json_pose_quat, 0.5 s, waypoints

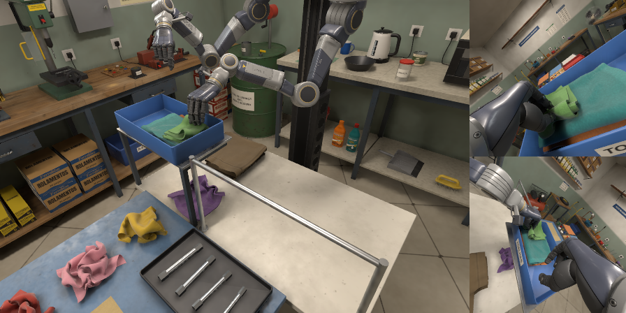R 542 -255 503, 9 11 -99, 64 76 14, 12, tips 15 28 125, 15 66 125, 6 43 74, -10 40 66, -21 39 60. L 635 -17 381, 40 4 -91, -91 -11 -40, 1, tips 16 -35 124, 21 -52 126, 3 -50 127, -13 -47 121, -28 -49 110. Base. Camera 1131 719 845, -55 -60 -58, -71 70 -5
{"right": {"position": [0.542, -0.255, 0.503], "rotation": [0.024, 0.343, 0.937, 0.065], "gripper": 0.012, "thumb": [0.015, 0.028, 0.125], "index": [0.015, 0.066, 0.125], "middle": [0.006, 0.043, 0.074], "ring": [-0.010, 0.040, 0.066], "little": [-0.021, 0.039, 0.060]}, "left": {"position": [0.635, -0.017, 0.381], "rotation": [0.154, -0.731, 0.651, -0.138], "gripper": 0.001, "thumb": [0.016, -0.035, 0.124], "index": [0.021, -0.052, 0.126], "middle": [0.003, -0.050, 0.127], "ring": [-0.013, -0.047, 0.121], "little": [-0.028, -0.049, 0.110]}, "base": [0.000, 0.000, 0.000]}

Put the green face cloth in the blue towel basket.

{"right": {"thumb": [0.015, 0.027, 0.124]}, "left": {"position": [0.628, -0.017, 0.378], "rotation": [0.144, -0.732, 0.653, -0.129], "gripper": 0.000, "thumb": [0.021, -0.074, 0.103], "index": [0.018, -0.025, 0.112], "middle": [0.006, -0.036, 0.119]}}
